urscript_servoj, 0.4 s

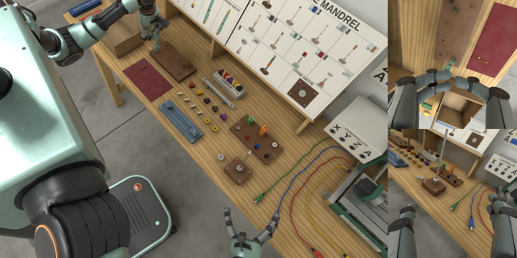R joints -41 58 102 -14 25 119, 408 -351 104, 75 55 -36, 66 -65 38, 126, tips 0 -75 146, 12 74 147, -12 74 147. L joints 14 29 104 21 -108 26, 495 409 150, 14 17 -98, -91 -36 -19, 4, tips 0 11 129, 12 -10 130, -12 -10 131. Torso joints 841. Base. Camera 170 -336 927, 27 35 -90, 84 -54 4
servoj([-0.7188, 1.0139, 1.7799, -0.2430, 0.4291, 2.0728]) # right
rq_move(0) # right
set_thumb([0.000, -0.075, 0.146]) # right
set_index([0.012, 0.074, 0.147]) # right
set_middle([-0.012, 0.074, 0.147]) # right
servoj([0.2393, 0.5078, 1.8137, 0.3587, -1.8907, 0.4480]) # left
rq_move(246) # left
set_thumb([0.000, 0.011, 0.129]) # left
set_index([0.012, -0.010, 0.130]) # left
set_middle([-0.012, -0.010, 0.131]) # left
set_torso([0.841])
set_base([0.000, 0.000, 0.0000])

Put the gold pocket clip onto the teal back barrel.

servoj([-0.7180, 1.0135, 1.7796, -0.2446, 0.4290, 2.0742]) # right
servoj([0.1293, 0.3963, 1.9308, 0.1462, -1.9139, 1.0278]) # left
rq_move(243) # left
set_middle([-0.012, -0.011, 0.131]) # left
set_base([0.000, 0.000, 0.0001])
